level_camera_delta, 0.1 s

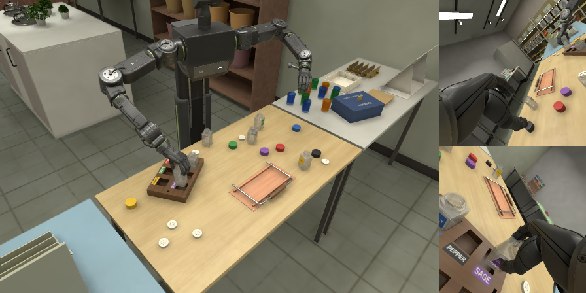R -144 856 934, 8 98 -15, 97 -12 -22, 38, tips 12 12 105, 17 62 105, 3 62 105, -11 62 102, -23 57 92. L 419 718 1393, -9 86 -49, 16 50 85, 54, tips 12 -6 104, 17 -72 105, 3 -73 106, -11 -73 102, -23 -75 92. Base. Camera 970, 1 61 79, 100 -2 0

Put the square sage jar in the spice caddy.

R501504501500500500485t501527494i500487497m500492498r500497499l500501500 L500500500500500500499t500500500i500500500m500499500r500500500l500500500
